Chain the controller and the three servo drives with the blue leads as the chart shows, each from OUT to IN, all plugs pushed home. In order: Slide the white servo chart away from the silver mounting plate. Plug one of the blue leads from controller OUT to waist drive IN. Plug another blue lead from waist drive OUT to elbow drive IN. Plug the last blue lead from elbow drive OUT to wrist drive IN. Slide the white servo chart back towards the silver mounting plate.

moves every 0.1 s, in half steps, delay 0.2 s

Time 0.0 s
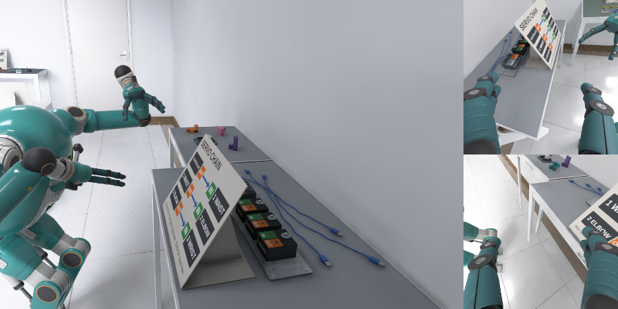C519 R404608480527557578596481481126t500425646i512574647m488574647e340623404 L418571567551553433416517449126t500575645i512426647m488426647e394599652

hold
R500496500 L500496500
R500486500e498484498 L498486500e492480510
R500474500e493470497 L498474500e482464515
R498464500500500498500e493458497 L498464500e480452516
R498454500e497452496 L498454500500500498500e484448511
R500444500e501444496 L500444500e487440508
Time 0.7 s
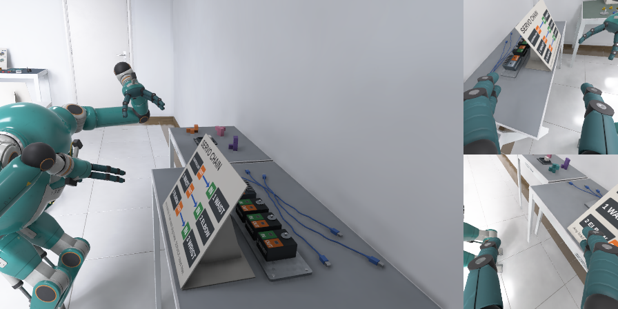C519 R404604480528557578596480480126t500425646i512574647m488574647e340620403 L418567567551553433416517449126t500575645i512426647m488426647e392595653

R500448500e500446498 L500448500e487444506
R500454500e496450499 L498452500e485448507
R500456500e494452499 L498456500e483450507
R500454500500500498500e494452499 L498456500e483450507
R500454500e494452499 L498454500500500498500e485450505
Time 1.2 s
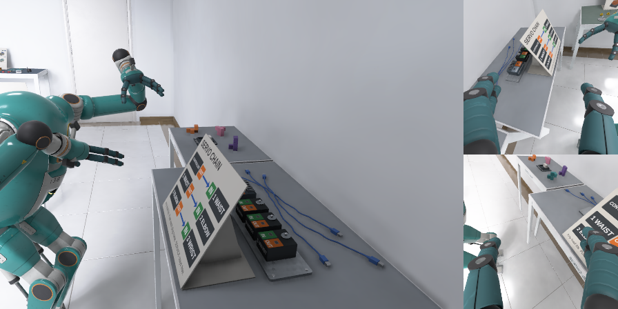C519 R404590480528557578596480481126t500425646i512574647m488574647e339606403 L418553567552552433416518449126t500575645i512426647m488426647e388580655

R498458500e494454501 L498456500e485452505
R498456500e494454501 L498458500e482452503
R500456500e492452501 L498456500e480450503
R500456500e490450502 L498456500e476450504
R498454500500500498500e488446500 L498454500e474446504
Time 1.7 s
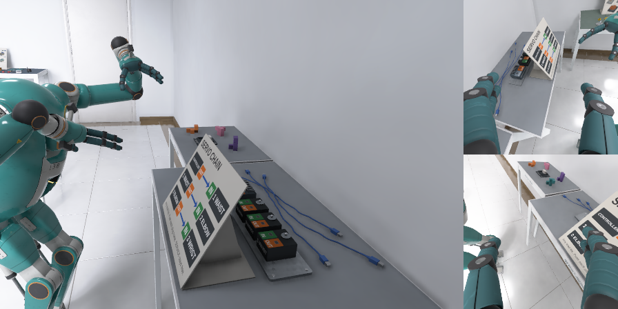C519 R403578480528556578596479481126t500425646i512574647m488574647e338593403 L417541567552552433416519449126t500575645i512426647m488426647e384567657

R498456500e488448500 L498458500e474450502
R500462498e488452502 L500462500e472454503
R500462500e489454504 L500464500e470454501
R500466500500500502500e489454504 L502466500e467456500
R502474500e489458506 L504476499e464462500
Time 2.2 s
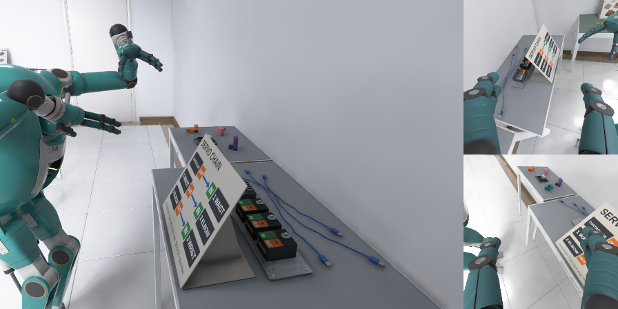C519 R403567480529556578596478481126t500425646i512574647m488574647e335579403 L417530567552552432416519449126t500575645i512426647m488426647e377554658

R504488499501500504500e491470506 L508492501500500502500e467474500
R504502499499500504500e497486505 L510506500501500504500e482490499
R504508499 L508510501
hold
hold
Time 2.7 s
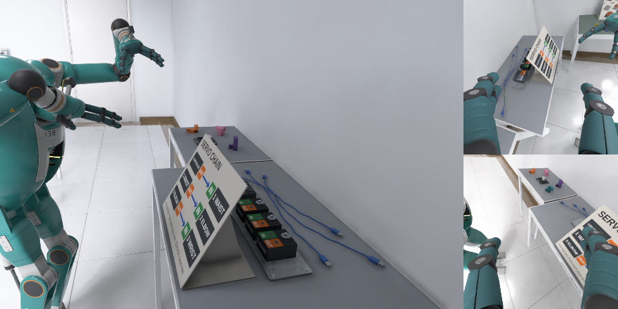C519 R404563480527557578596481481126t500425646i512574647m488574647e333570404 L418527567551553433415517449126t500575645i512426647m488426647e369546658

R498494500
hold
B501499501
B502496502
B504492503
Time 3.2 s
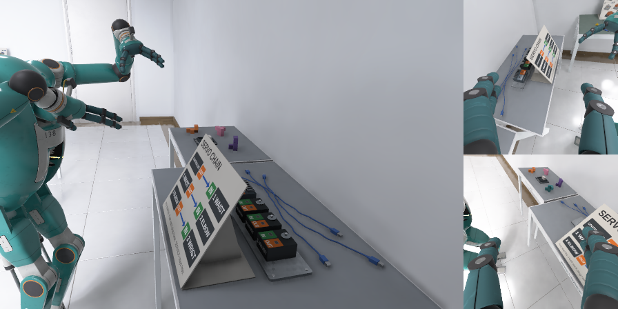C519 R404563480527557578596480481126t500425646i512574647m488574647e333570404 L418527567551553433416517449126t500575645i512426647m488426647e369546658

B506489504
B508486505
B510484506
B512481507
B513478509
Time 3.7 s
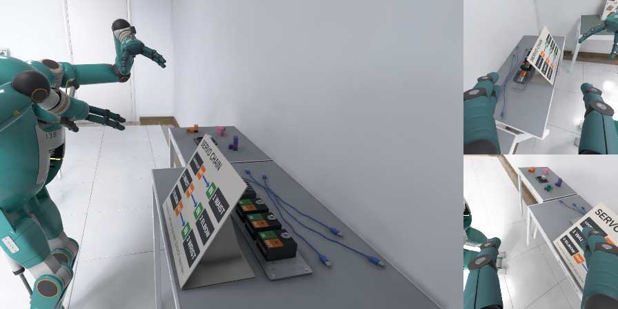C519 R408563476526557578596480482126t500425646i512574647m488574647e338570400 L421526563552553433416517448126t500575645i512426647m488426647e370546654

B514475510
B516473511
B518470511
B519468512
B520467513
